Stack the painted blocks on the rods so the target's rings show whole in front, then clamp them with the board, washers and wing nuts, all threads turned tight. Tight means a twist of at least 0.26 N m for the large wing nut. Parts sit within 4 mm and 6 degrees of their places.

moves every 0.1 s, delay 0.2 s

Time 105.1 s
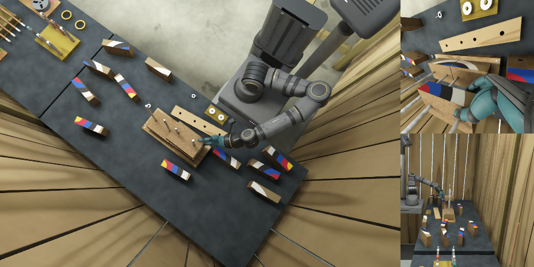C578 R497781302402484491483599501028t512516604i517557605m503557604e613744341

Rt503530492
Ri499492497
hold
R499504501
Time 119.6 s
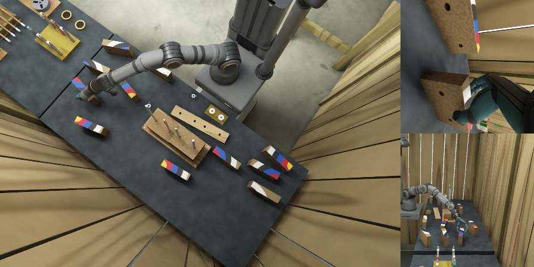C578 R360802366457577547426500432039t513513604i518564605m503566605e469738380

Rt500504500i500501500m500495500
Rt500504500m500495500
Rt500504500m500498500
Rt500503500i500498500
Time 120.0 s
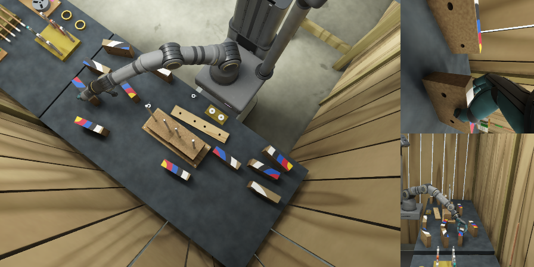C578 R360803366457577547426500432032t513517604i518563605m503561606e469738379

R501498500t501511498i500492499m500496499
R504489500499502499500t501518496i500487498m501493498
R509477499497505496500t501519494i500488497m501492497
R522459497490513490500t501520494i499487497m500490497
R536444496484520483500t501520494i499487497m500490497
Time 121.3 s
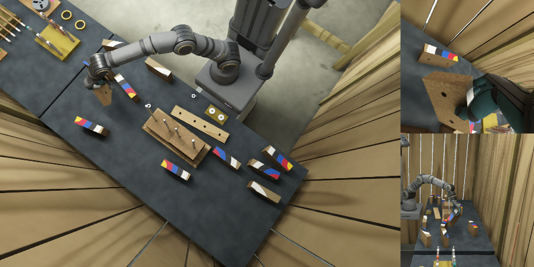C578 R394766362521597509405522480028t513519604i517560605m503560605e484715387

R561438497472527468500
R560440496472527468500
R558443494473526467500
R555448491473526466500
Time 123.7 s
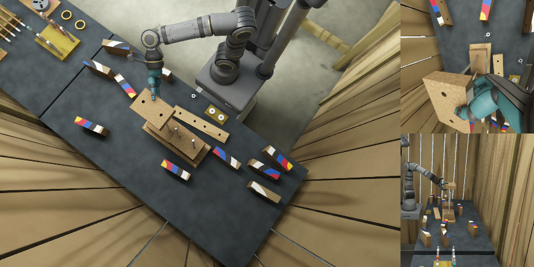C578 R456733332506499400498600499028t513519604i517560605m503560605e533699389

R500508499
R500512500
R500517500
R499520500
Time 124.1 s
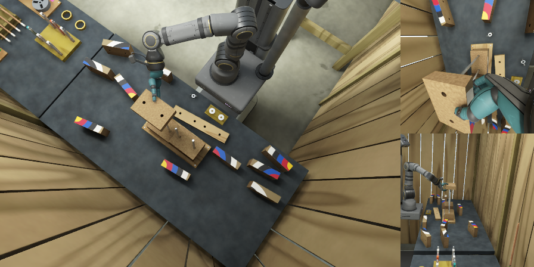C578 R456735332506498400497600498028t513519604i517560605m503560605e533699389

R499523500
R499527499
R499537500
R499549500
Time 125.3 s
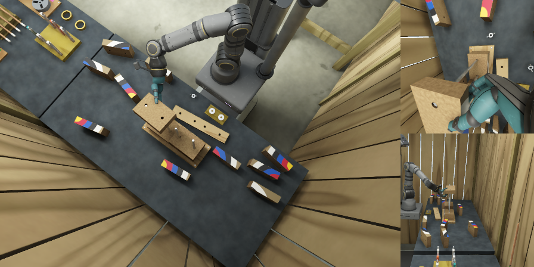C578 R455749333506495400495600495039t511498604i517548602m503552603e529698390

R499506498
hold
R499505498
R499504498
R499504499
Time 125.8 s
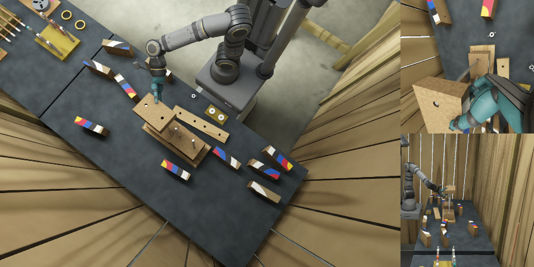C578 R455749333506494400495600494038t510499604i517548602m503552603e529698390

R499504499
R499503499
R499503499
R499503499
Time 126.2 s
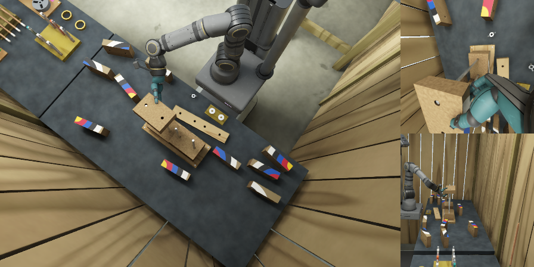C578 R455748333506495400495600494035t510502604i517548602m503552603e529698390

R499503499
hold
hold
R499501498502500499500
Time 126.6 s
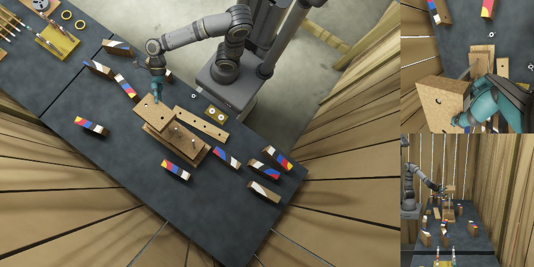C578 R455747333506495400495600494032t511505605i517548602m503552603e529698390

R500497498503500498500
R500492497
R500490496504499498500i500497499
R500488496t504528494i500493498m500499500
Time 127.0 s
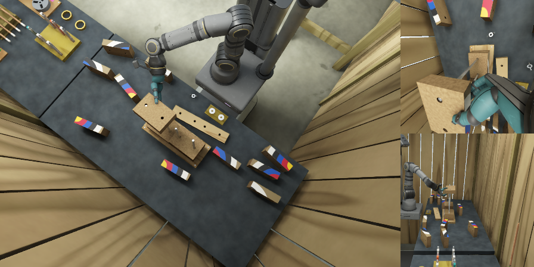C578 R455746333506496400496600496029t511510605i517552604m503552603e530698390

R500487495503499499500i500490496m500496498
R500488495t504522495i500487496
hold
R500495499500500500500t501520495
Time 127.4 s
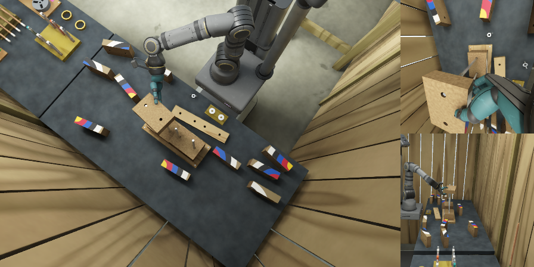C578 R455743332507500400498600500028t512517605i518558605m503557605e531698390

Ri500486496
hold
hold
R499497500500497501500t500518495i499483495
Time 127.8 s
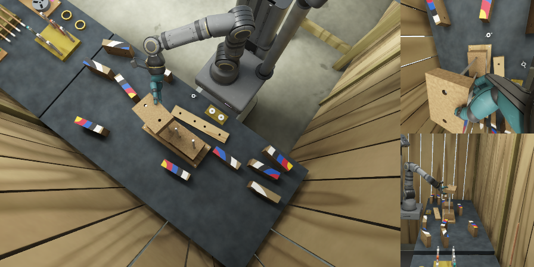C578 R456742332506501400498600500028t513519604i518560605m503559605e532698390

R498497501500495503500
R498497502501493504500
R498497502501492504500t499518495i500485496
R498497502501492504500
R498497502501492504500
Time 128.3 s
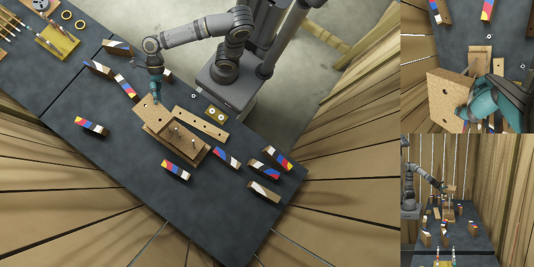C578 R455742332511502401495600502028t513519604i517560605m503559605e530698390

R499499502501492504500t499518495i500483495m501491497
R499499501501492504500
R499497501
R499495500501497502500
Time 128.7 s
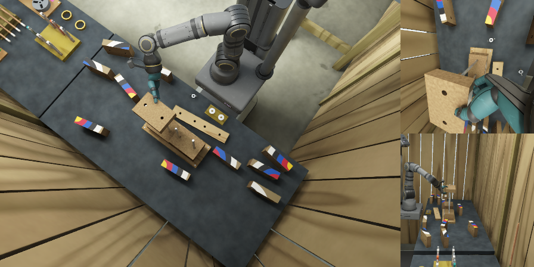C578 R455741333519504402491600503028t512517605i518559604m503558605e527698390

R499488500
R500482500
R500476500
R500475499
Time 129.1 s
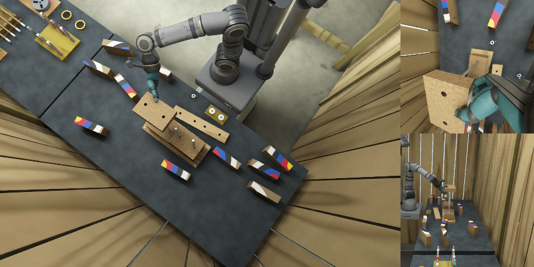C578 R455739334523506403489599503028t511517605i518558604m504558605e527698390

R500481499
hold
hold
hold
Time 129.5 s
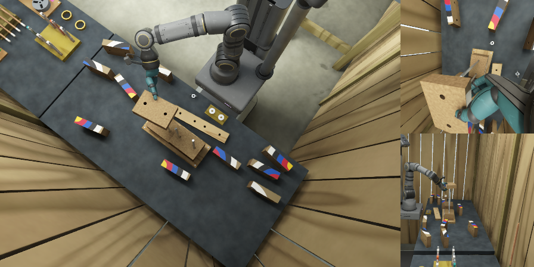C578 R455732334523506403488599504028t510516604i518557604m504557604e528698390

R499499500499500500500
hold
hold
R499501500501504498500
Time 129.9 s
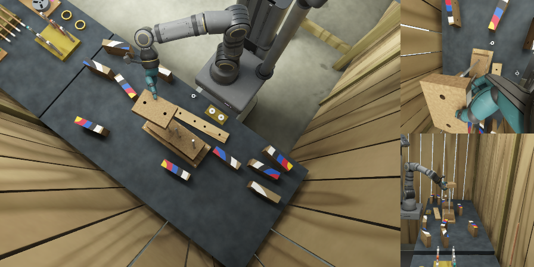C578 R455732334523506403488599503028t510516604i518557604m504557604e528698390

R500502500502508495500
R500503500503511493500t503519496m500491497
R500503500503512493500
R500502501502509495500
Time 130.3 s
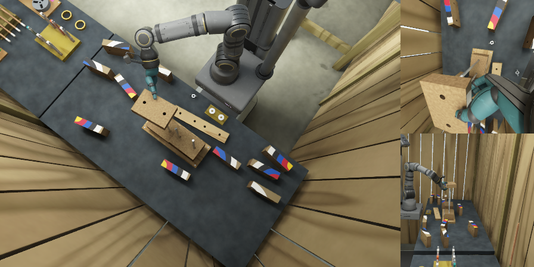C578 R455732334517507402492600505028t510516604i518557604m504557604e529698390

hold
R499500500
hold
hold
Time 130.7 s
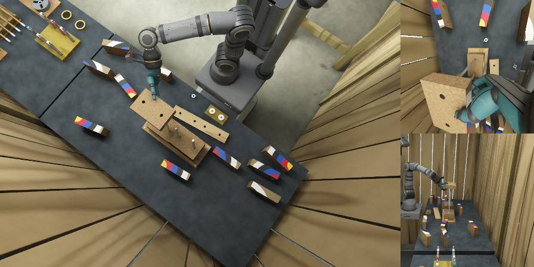C578 R455733334510508401497600507028t510515605i518556604m504556604e531698390

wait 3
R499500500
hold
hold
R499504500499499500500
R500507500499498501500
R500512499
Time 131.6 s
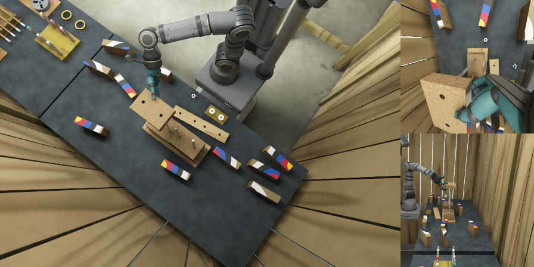C578 R455733334510508401497600507028t510515605i518556604m504556604e531698390

R500515499
R500518499
R500521500t504520495i499486495
R500523500
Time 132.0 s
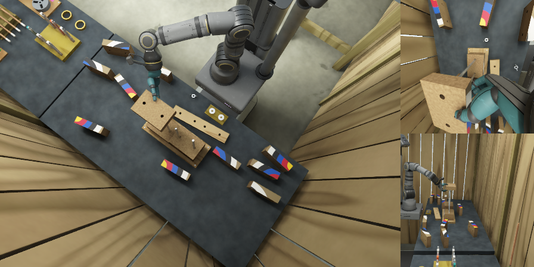C578 R455738334511507401496600507028t510515605i518556604m504556604e531698390

R499527500
R499537500
R499549500t501521496
R499561500
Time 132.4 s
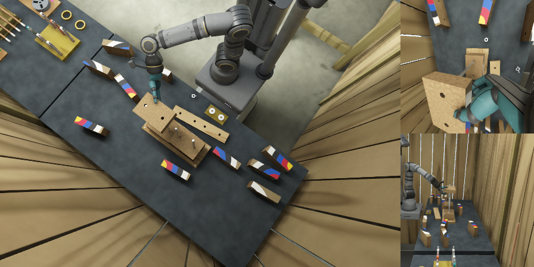C578 R455746334511507401496600507028t512515605i517556604m503555604e529698390

R499570499
R499575499
R500577499
R500573499
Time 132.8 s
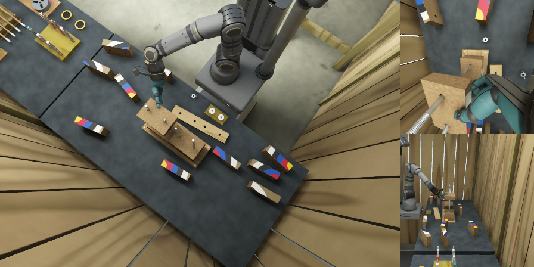C578 R455766334511506401496600506028t510514605i517555604m503555604e521699391

R500566499e453511507
R500546499
R500526499
hold
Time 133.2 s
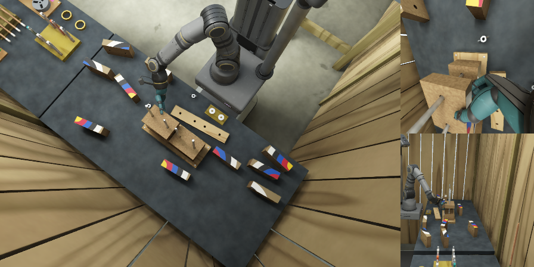C578 R455788333512507401496600506028t510514605i517555603m503555604e506702393

hold
hold
hold
R501502503t502511499i500493499m500497499
R503503507t500499500i500499500m500499500
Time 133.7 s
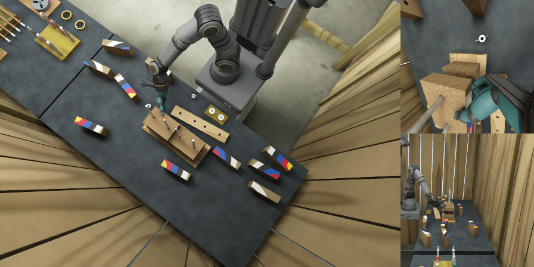C578 R455789333511507401496600507028t510514605i517555603m503555604e505702393

R505503509i500501500m500501500
R506502510t499499500i500501500m500502500
R507502510t499499500i500502500m500502500
R507504509t499498500i500502500m500503500
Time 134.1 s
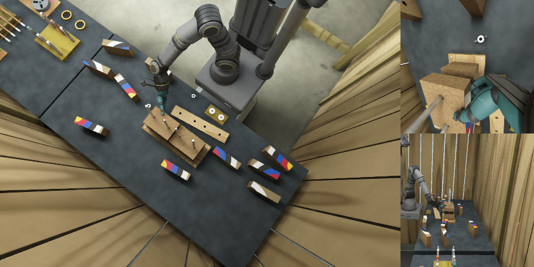C578 R456790335511507401496600507032t511512605i517557604m503557604e505702394

R506504507t501494499i500511500m500510500
R505504506t502493499i500515501m500514501
R506502507i501513501
R506500510500499501500t502498500i501509501
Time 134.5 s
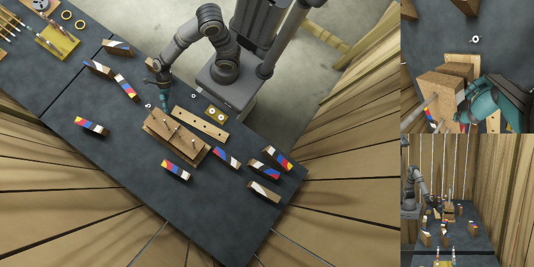C578 R458791338511507401496600507042t510509605i517564604m503563604e506702394

R503496516503495504500m500503500
R497492522506489510500i500499500
R487491526510481517500
R478492526513475523500
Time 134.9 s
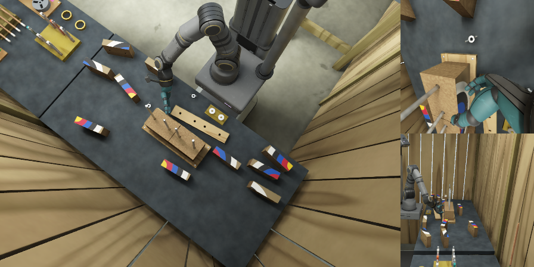C578 R460791341513508401494600508056t512505605i518575606m503572605e508701394

R470495521515470527500
R464497516516468528500
R461498509516467529500
R458498504515468529500
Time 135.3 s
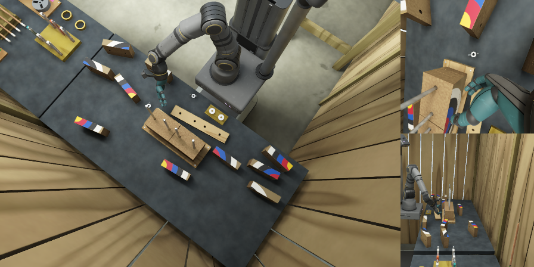C578 R454789349534527410468593515055t513506605i518573605m503573605e507701395

R456497497515468529500
R455496492515468529500
R453496486515467530500
R452495481514467530500
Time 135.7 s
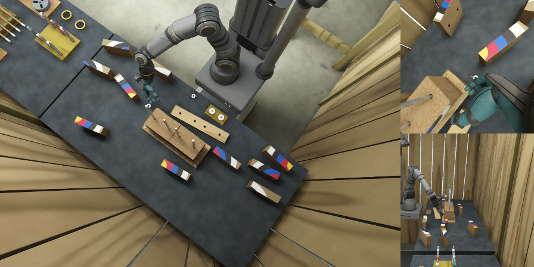C578 R442790351550553431436576512055t513506605i518573605m503573605e501704394

R451494477514467530500
R451494474514468530500
R451494472514469530500
R451494470514469530500
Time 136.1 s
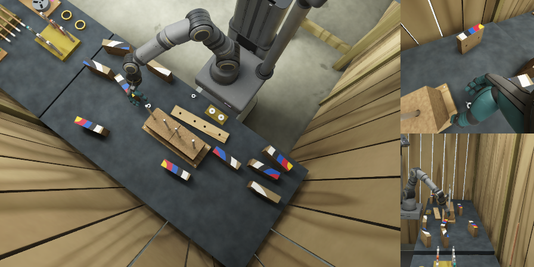C578 R425789346547580463412548492055t513506605i518573605m503573605e494707390

R451494470515469530500
R451495470515468531500
R452497472516469531500
R452498473516469530500
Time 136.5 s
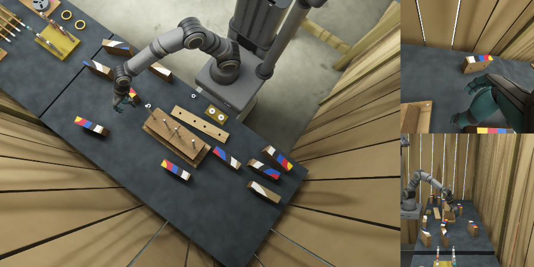C578 R409788338526596490408522467055t513506605i518573605m503573605e488712384

R454500475517469530500
R455502477518469530500
R456505479518469530500
R457508480519469529500
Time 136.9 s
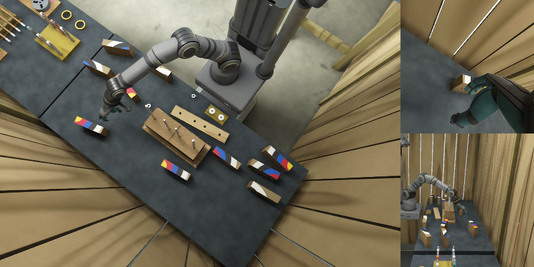C578 R395788331499600509418504443055t513506605i518573605m503573605e482719379

R458513481519469529500
R460518482519470528500
R467523485516474524500
R475525489513480518500
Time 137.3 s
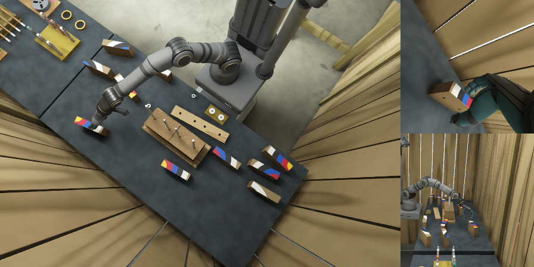C578 R379791325459588523445497416055t513506605i518573605m503573605e476728375

R485520494508488511500
hold
hold
hold
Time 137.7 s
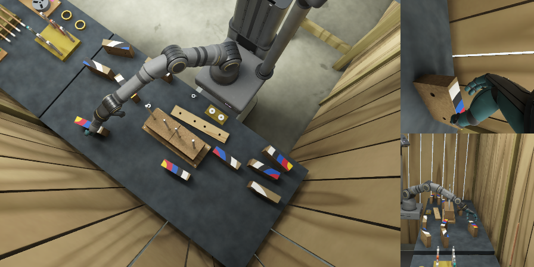C578 R372796322442578524461499408055t513506605i518573605m503573605e472735373

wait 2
R500500500
R500504501t500505500i500495500m500495500
R500510501
R500515502501500500500i500495500m500495500
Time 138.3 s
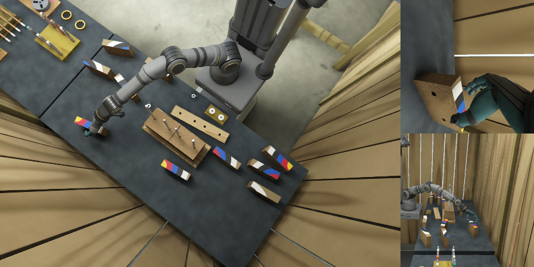C578 R372797322441577524462499408053t513506605i518572605m503572605e472735373

R500517501t500504500i500495500m500495500
R500514501t500504500i500495500m500495500
Rt500504500i500495500m500495500
Rt500504500i500495500m500495500
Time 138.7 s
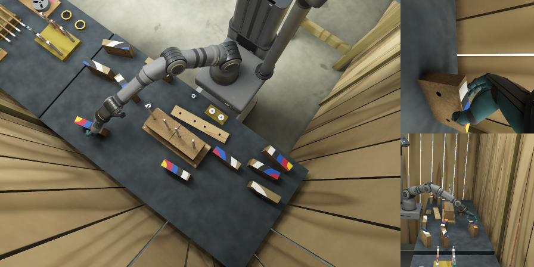C578 R372801323441577524462500408043t513511605i518566605m503566605e471737373

Rt500504500i500495500m500495500
Rt500504500i500495500m500495500
Rt500504500i500495500m500495500
Rt500501500i500499500m500499500
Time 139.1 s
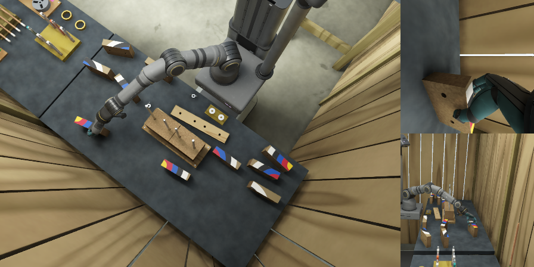C578 R372803323441577525462500408033t513515605i518561605m503561605e471737372

Rt500509498i500495498m500498499
R502495501501499501500t501517496i500490497m500496498
R505486503504498501500t501522494i500487496m500494498
R513476506511492502500m500493498
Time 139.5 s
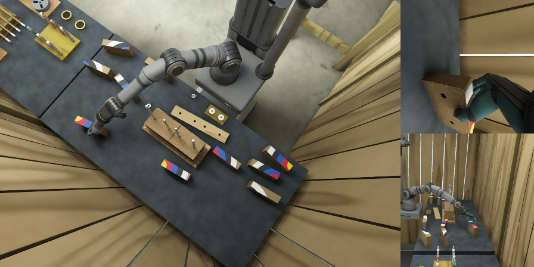C578 R372803323441577525462500408029t513517604i518559605m503559605e471737372

R524468511520485504500i499486496m500492497
R533466516528478507500
R538468518532474509500
R539472518533472512500
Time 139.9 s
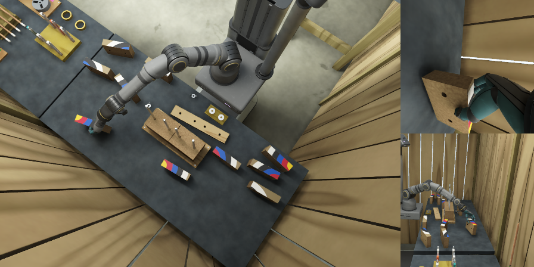C578 R377795326435570529473514405028t513518604i518559605m503559605e476728375

R538474518532471514500
R537474516530470517500
R536473516529469518500
R535472515526468520500
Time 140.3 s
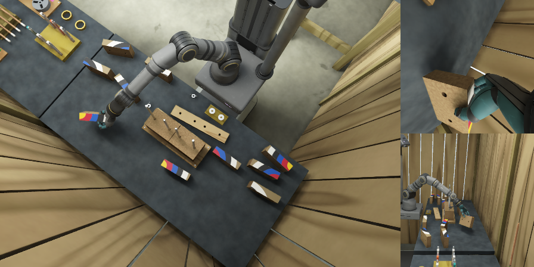C578 R388786331417550527497544410028t513518604i517559605m503559605e486715379

R535470515524467522500
R535466514521467523500
R535462514518466524500
R536458515515465524500
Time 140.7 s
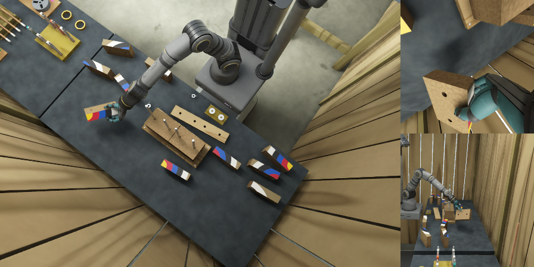C578 R400774335402521501514570430028t513518604i517559605m503559605e499705383

R537455516513464524500
R540452516512462523500
R542449516511462522500
R544447516511461521500
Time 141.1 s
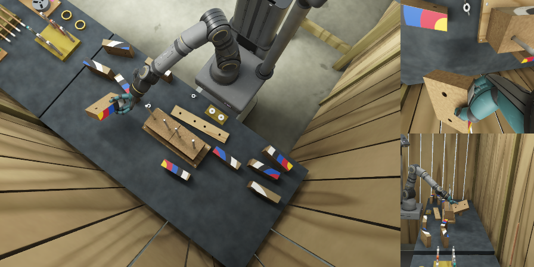C578 R410761339405500470518582445028t513518604i517559605m503559605e514699389

R546446514510460520500
R547448511511460519500
R548452508511459518500
R548457503512459517500
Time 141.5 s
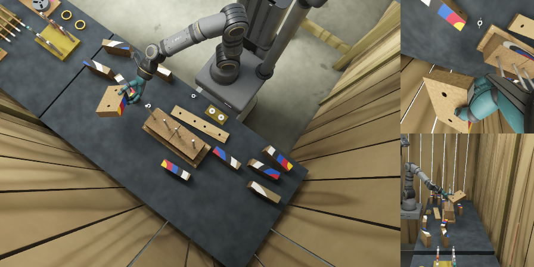C578 R427743342431486429518592465028t513518604i517559605m503559605e529698392

R548464497513459517500
R547472490513459517500
R545480484514459516500
R540490480512462515500
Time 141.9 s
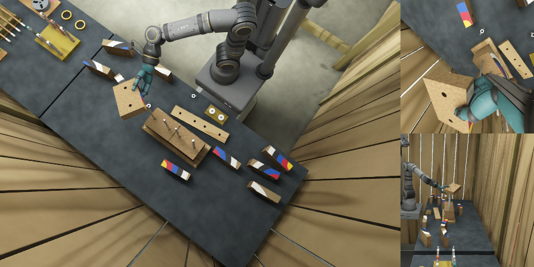C578 R441733341465488407513598483028t513518604i517559605m503559605e534698392

R531500480510468512500
R521506483507477509500
hold
R505503495
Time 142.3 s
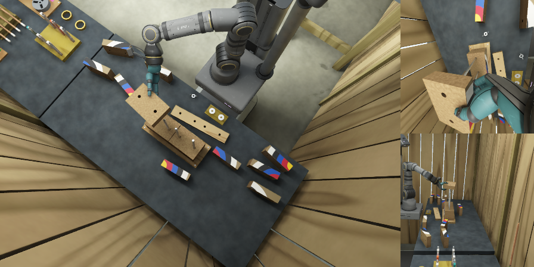C578 R454732335501498400502600498028t513518604i517559605m503559605e533698392

hold
hold
hold
hold
